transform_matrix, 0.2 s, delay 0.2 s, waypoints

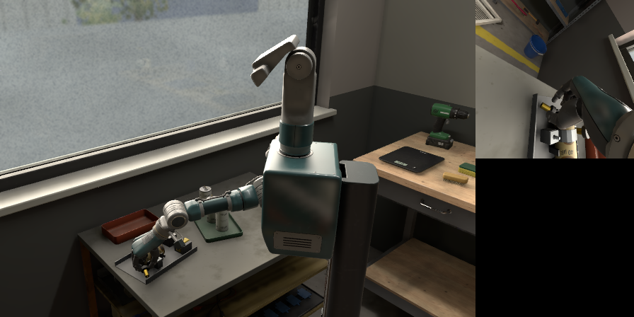R 524 -234 860, 13 -21 -97, 83 56 -1, 11, tips 15 28 124, 16 64 125, 6 43 74, -10 40 65, -22 39 59. Base. Camera 31 973 1800, 14 -91 -39, -99 -16 1
matrix: -0.542 0.830 0.131 0.524 0.802 0.557 -0.214 -0.234 -0.251 -0.011 -0.968 0.860; gripper: 0.011; thumb: 0.015 0.028 0.124; index: 0.016 0.064 0.125; middle: 0.006 0.043 0.074; ring: -0.010 0.040 0.065; little: -0.022 0.039 0.059
base: 0.000 0.000 0.000

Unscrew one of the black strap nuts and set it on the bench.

matrix: -0.541 0.831 0.130 0.525 0.803 0.557 -0.214 -0.237 -0.250 -0.011 -0.968 0.838; gripper: 0.016; thumb: 0.015 0.025 0.125; index: 0.015 0.068 0.126; middle: 0.006 0.044 0.074; ring: -0.010 0.041 0.066; little: -0.021 0.038 0.060
